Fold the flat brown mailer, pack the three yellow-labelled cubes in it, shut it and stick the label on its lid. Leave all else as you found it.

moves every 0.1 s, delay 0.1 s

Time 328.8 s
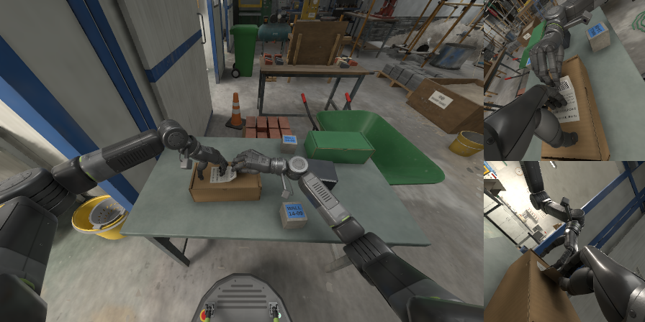C547 R493619348425561525436424496000t514541624i521552625m505553625r487549622l472550609e583619274 L472623344490599496408489462061t515493624i521419625m504416625r487413622l473411609e393575291 E500545

Rt501512496r501497499 Li501488500m500494501
Rt502513495i500494497r501496498 Li501487500m500494501
Rt501507498i500497499m500498499r501498499 Lm500494501
R501499500t499500500i500501500m500499500r500499500 Li500487499m500494501
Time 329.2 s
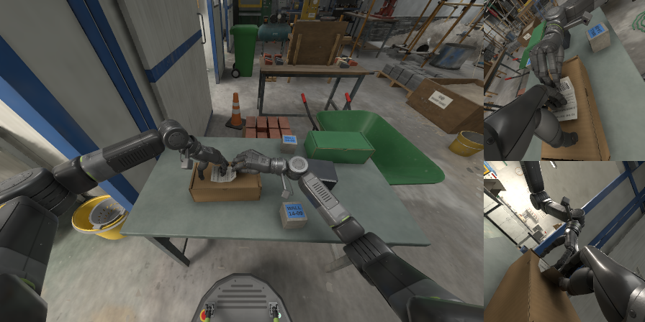C547 R493619348425562525436424496000t514540624i521551625m505553625r487550622l472550609e583619274 L472623344490599496408490463063t515493624i521415626m504414625r487413622l473411609e393575291 E500545

Rt500499500m500501500r500501500l500501500
R502499500t500499500i500502500m500502500r500501499l500502500 Li500490499
Rt500498500i500503500m500503500r500501499l500503500
Rt500497500i500503500m500503500r500502499l500504500 Li500495499
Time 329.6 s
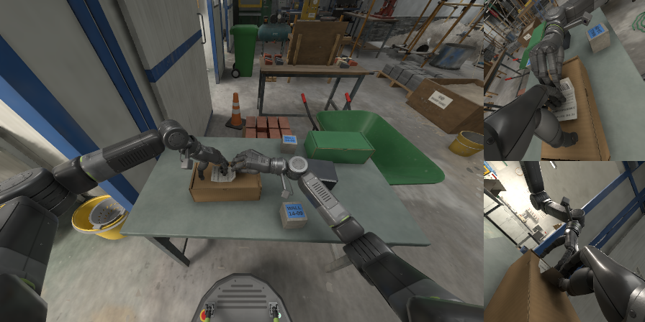C547 R493619348425561525436424496000t514539624i521553625m505554626r487552623l472551609e583619274 L472623344491599496408490463067t515493624i521409625m504414625r487413622l473411609e393575291 E500545

Rt500490500i500509501m500509500r500509499l500511500 Li500497500
Rt500482499i500514500m500511499r501517499l500514500 Li500498500m500494501
Rt500474499i500516500m500517500r501519500l500515500 Li499500500
Rt501472498i500518500m500513500r501518500l500516501 Li499503500
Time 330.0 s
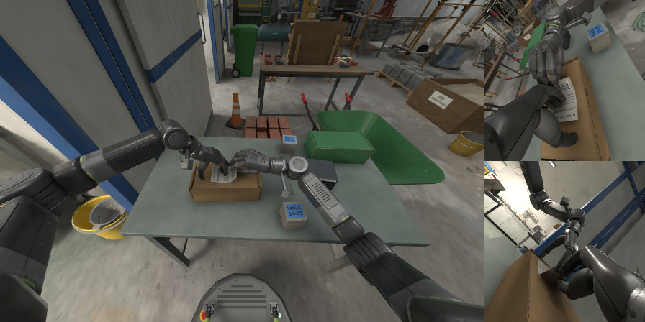C547 R493619348425561525436424496031t515521624i521568625m505568625r487569622l472567609e582619274 L472623344490599496408490463067t515493624i521407625m504415625r487413622l473411609e393575291 E500545

Rt501472496i500518500m500515500r500512501l499521500 Li499504500
Rt501467496i500525500m499523500r500517500l500520499 Li500503500m500493501
Rt501468496i501527500m499524501l501512498 Li501501500
R504503500t502470496i501527499m499522500 L504504499499501503500
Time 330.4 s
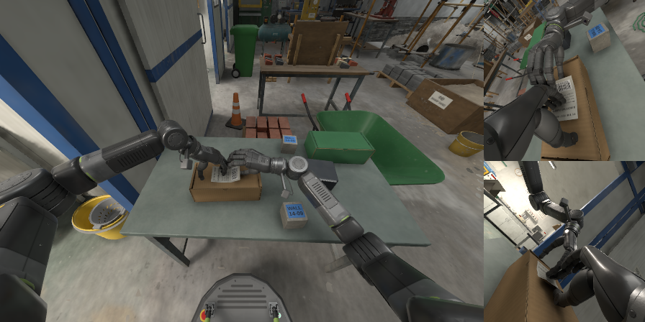C547 R493618348424560525437423495052t515512623i521577625m504582624r488586622l471589609e583619274 L472623344491600496408491462066t515493624i519414626m504411625r487413622l473411609e393575291 E500545

Ri501525498m500516500l501502499 Lm499497501
Rt502474496i500523497m500512500 Li502496499m499498501
Rt502475496i500522496m500507500 Li503495499m499499501
Rt503478497m500495501l500500501 L505504498m499498501
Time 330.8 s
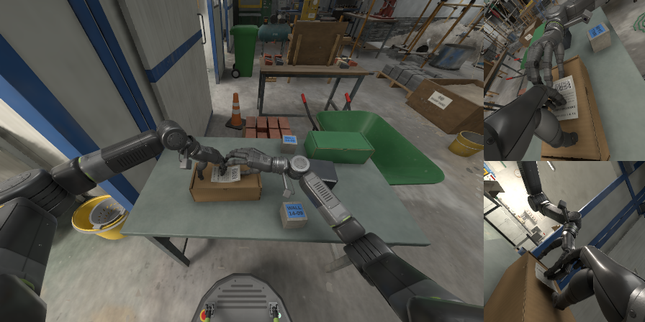C547 R494617348424560526437422495072t516509623i521590625m504601624r488591622l472592608e583619274 L471623344491600496408491462064t515493624i520416625m504412625r487413622l473411609e392575291 E500545

R497507500t503481497m500490501l500501500 Li503494500
R497507500t503482497m500491501
Rt503483497i499514497 Lm499498501
R497506500i499513498m500498500 Li502495499
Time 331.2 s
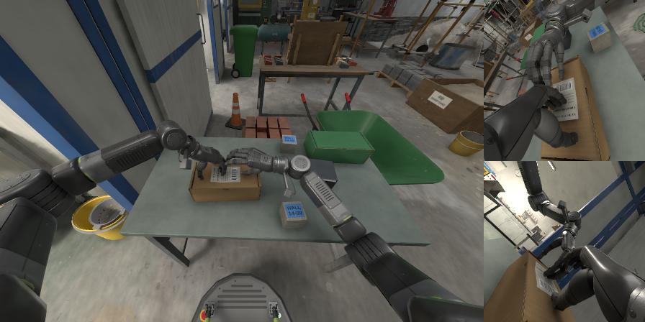C547 R495617348424560526437423495070t516508623i522594625m504592625r488591622l472593608e583618274 L471623344492600496408491462065t515493624i521414626m504412625r487413622l473411609e392575291 E500545

R500505500t504483498i499512498 Li501496499
R506504501i499511498l500499500
R513503501i499509498
R519501500t502485498i500503499 L503503499m500498501
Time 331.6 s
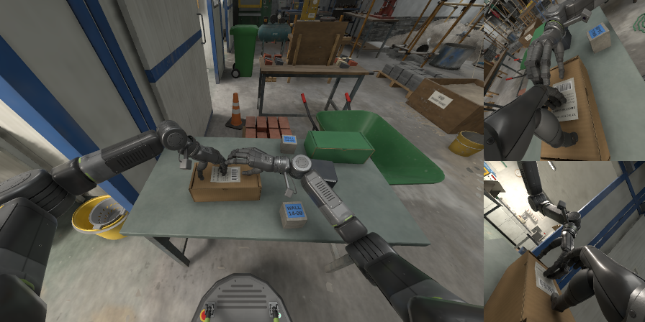C547 R497617348425561525437423495076t518507622i520604623m504591625r488591622l473592608e585618274 L472623344491600497408490462066t515493624i522410625m503414625r487413622l473411609e393575291 E500545

R529495499499501499500t501485498i501493501l500501500 L505503498i499501500
R541487498498503499500t500486498i501488502 L511503499i499503501m501496501e508497507
R548482495496507498500t499489499i501489502 L516503498i499503501
R548480491494512497500t498498500e545484476 L518503499i499502500m501493501
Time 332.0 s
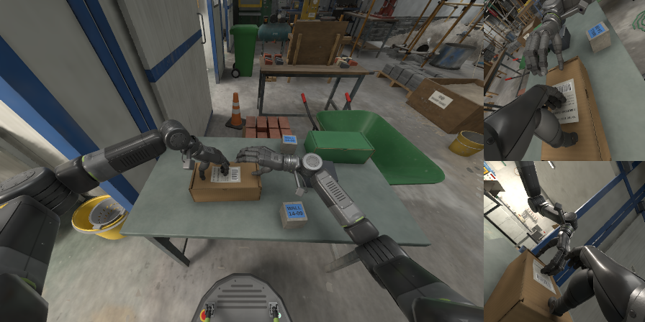C547 R508614348426562526435424498083t519495621i521595625m504591625r488591622l472593608e594615269 L474623344490599496408489463063t515493624i521413625m503416625r487413622l473411609e395574293 E500545

R545483487491515496500t497507503 L517503498
R544483485490517496500t497511503 L517503499i500498500m501493501
R543484485491517496500 L517503499m501492501
R543484486491518495500t499504501 L517503499m501492501
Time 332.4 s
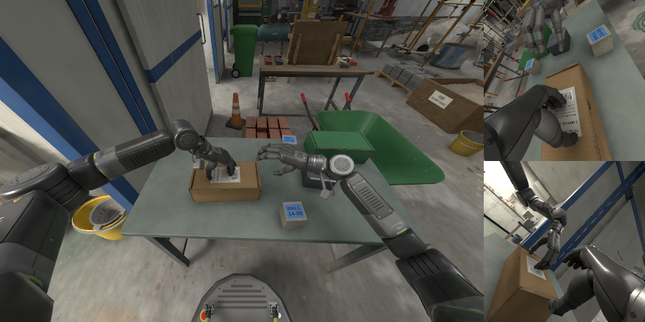C547 R526608344436569533433428521075t515501624i521591625m504591625r488591622l472593608e612607258 L481623344489599496408489463063t515493624i521415625m504416625r487413622l473411609e399575296 E500545

R542485487491517495500 L517503499i500498500m500492501
R543484487490518495500 L516503499m500492502
R534487489492514497500e532453477 L512494499i501497500
R517492494e517472488 L502479499
